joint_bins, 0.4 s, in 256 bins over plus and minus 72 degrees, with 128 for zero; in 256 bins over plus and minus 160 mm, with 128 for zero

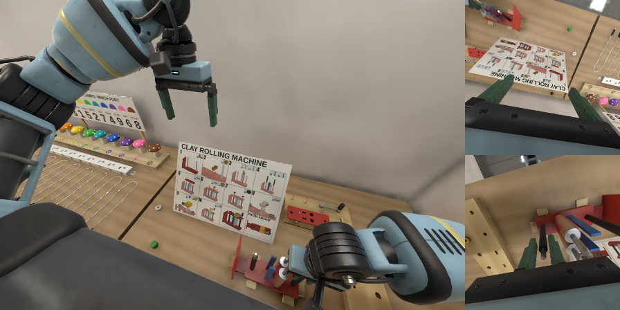R joints 97 35 -105 134 -110 81 -78, 285 -117 113, 2 0 -100, 0 100 0, 23. L joints 121 44 -73 99 -73 115 -120, 440 235 434, 0 0 -100, 0 100 0, 110. Torso joints 486. Base. Camera 135 26 617, 72 24 -65, 31 -95 0

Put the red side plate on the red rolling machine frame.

132 129 132 130 134 130 128 53 128 128 128 128 128 128 128 255 128 128 128 128
